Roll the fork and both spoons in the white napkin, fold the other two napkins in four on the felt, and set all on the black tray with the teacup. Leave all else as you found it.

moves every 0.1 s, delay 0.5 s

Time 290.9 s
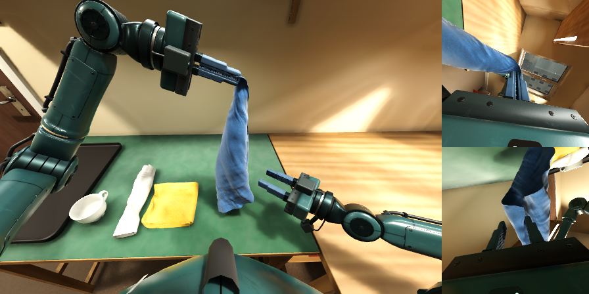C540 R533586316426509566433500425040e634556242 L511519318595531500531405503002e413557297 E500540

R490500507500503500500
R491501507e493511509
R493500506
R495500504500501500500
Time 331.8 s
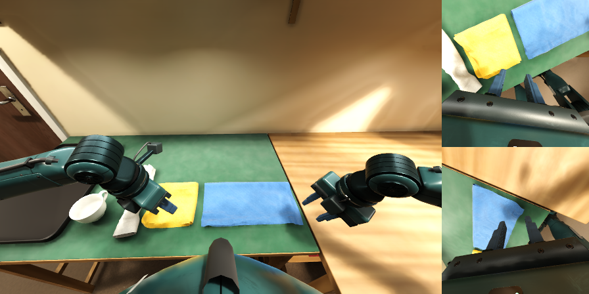C540 R568604300483596520555526421040e636543242 L468593296525595517582488443040e382553271 E500540

R499506512497483496500 L487497506497494501500
R498506512497483496500 L486497507497494501500
R498506512498482496500 L484497507497494501500
R498506512499482496500 L483497507496493500500
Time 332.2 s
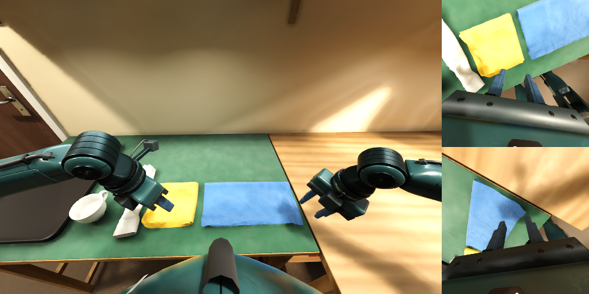C540 R568606303483597514567522429040e634544248 L465592298524596516584488448040e380552269 E500540

R499507511499483496500 L483496508496492500500
R499507511499485496500 L483496508496492501500
R499507510499487497500 L482497508496493501500
R499506509499488498500 L481497509496493501500
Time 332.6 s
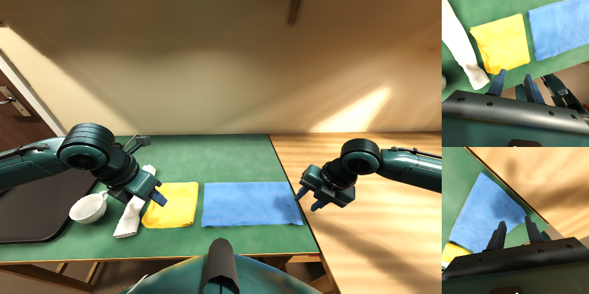C540 R567608308486599506585515449040e631545258 L459591301521597514589487456040e378550266 E500540

R499506507500490498500 L482496508496492501500
R500507505501493499500 L483496508497492500500
R500507504501494499500 L483497508497492500500
R499508504500495499500 L483497508496493500500
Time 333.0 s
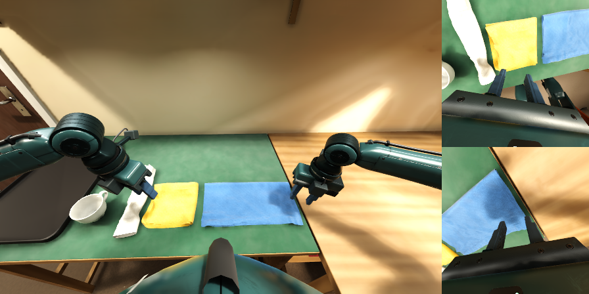C540 R566611313491600501595509471040e628547265 L451590304519598510593485467040e376548263 E500540

R499509504500495500500e497499505 L484497507496493500500
R500510503500495500500 L485497507497493500500
R500509503501495500500 L486497506497494500500
R499509503501496499500 L488498505497495500500
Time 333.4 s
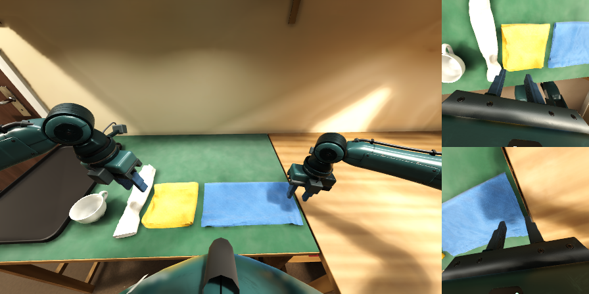C540 R566615316494600500599506486040e626548268 L442588309517598506597484481040e374547260 E500540

R499508503500497499500 L490498505498496500500
R499508502500497500500 L491498504498496500500
R500507501500497500500 L493499503498497500503
R500505501 L495499502499498500500
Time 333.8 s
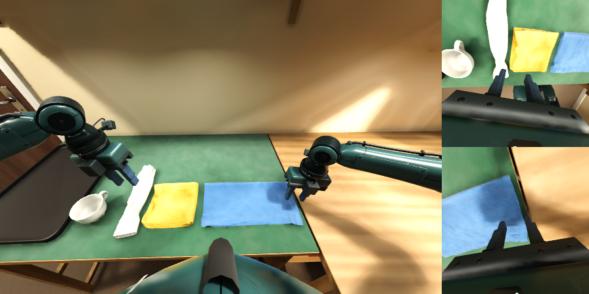C540 R566619318494600500600506494040e625549270 L436587312517598502598483492040e374546258 E500540

R500502501501499500500 L497499502
R500501500 L498500501500499500500
hold
R500500500
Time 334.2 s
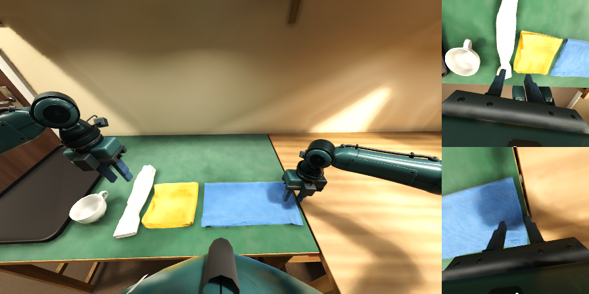C540 R566622319495600500600505498040e623550271 L432586313517598500598483497040e373546258 E500540

hold
hold
hold
R500502500
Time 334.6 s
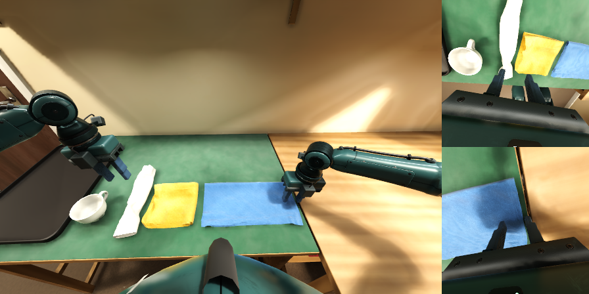C540 R566623319495600500600505500040e623550271 L431586314518598500598482499043e373546258 E500540

R500504500
R500506500
R500506500
R500506500
R500504500
R500503500
hold
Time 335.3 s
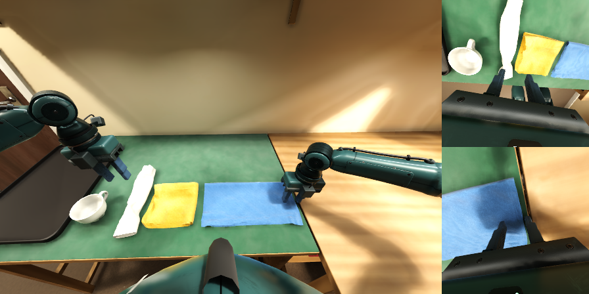C540 R566624319495600500600505499040e623551271 L431586314518598500598482499043e373546258 E500540

hold
R499503500499500501496
R498503500499500501491
hold
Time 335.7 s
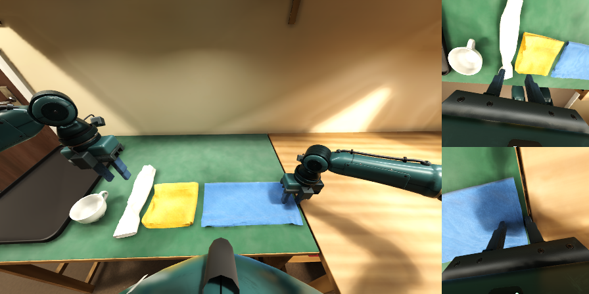C540 R566626319495600501600505499040e623551271 L431586314518598500598482499043e373546258 E500540

R494502500500499501493
R493502500
R495502500500500501496
R496502499
R496502499500500501494
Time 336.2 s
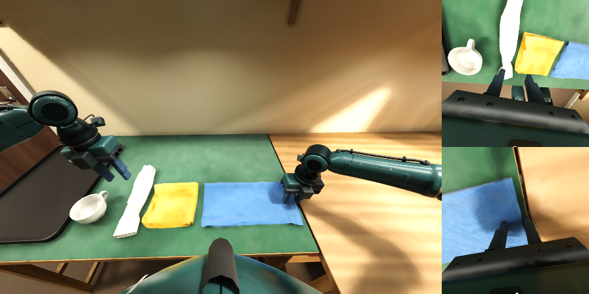C540 R566626319496600500600504499033e623551272 L431586314517598500598483499043e373546258 E500540

R496502499
R497502500499500500495
R497502500
R497503500500500500496
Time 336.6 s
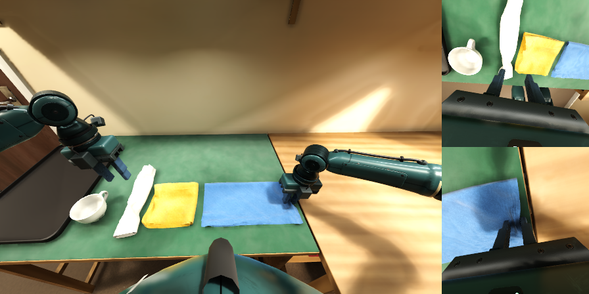C540 R565626319495600500600505499022e622552272 L431586314518598500598482499043e373546258 E500540

R497503500
R498503499
R498503499500500500495
hold
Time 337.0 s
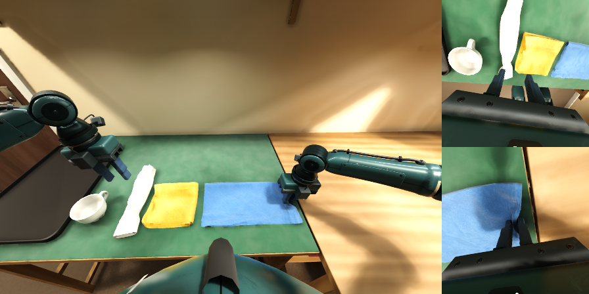C540 R563626319495600500600505499013e622552273 L431586314518598500598482499043e373546258 E500540

hold
hold
hold
hold
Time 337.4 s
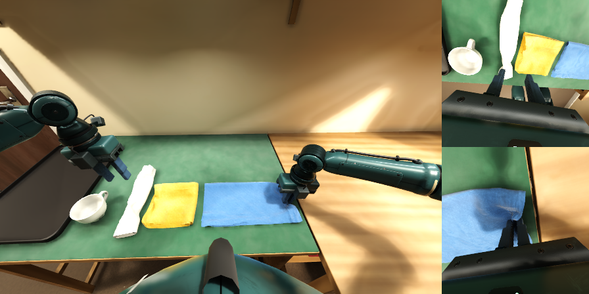C540 R562626320495600500600505499006e621552273 L431586314518598500598482499043e373546258 E500540

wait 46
R499500499
R498497499499500500500
R497491499499500499500
R497486500500500498500
R496483500
R495481500500500498500
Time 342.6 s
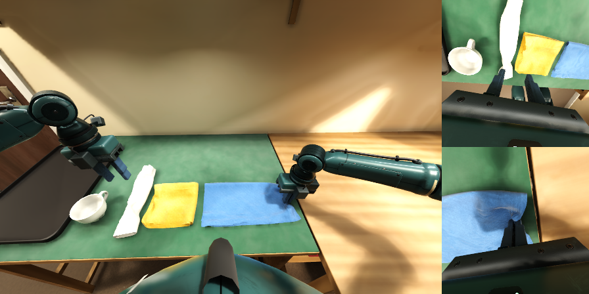C540 R562626320495600501600505499003e621552273 L431586314518598500598482499043e373546258 E500540

R494481500500500498500
R494482500500500498500
R493483501500500497500
R491483501500500497500
